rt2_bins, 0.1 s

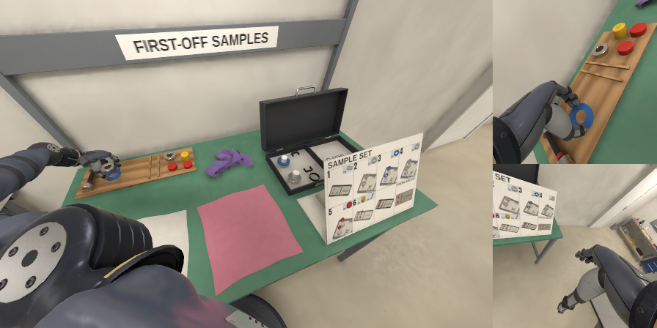R 386 -472 1225, 0 0 -100, 100 0 0, 96, tips 15 -12 123, 21 106 124, 4 106 125, -13 107 122, -28 104 102. L 226 782 923, 2 1 -100, -94 -34 -2, 41, tips 15 -13 124, 24 -67 125, 6 -71 125, -10 -43 56, -22 -42 51. Base. Head 32 46. Camera 118 42 1460, 59 36 -72, 52 -85 0

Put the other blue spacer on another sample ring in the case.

0 128 128 128 128 128 128 0 128 128 128 128 128 128 128 128 128 128 128 128 128 128 128 134 115 130 128 128 124 186 128 127 128 128 128 128 128 128 128 128 128 128 128 128 128 128 128 128 128 128
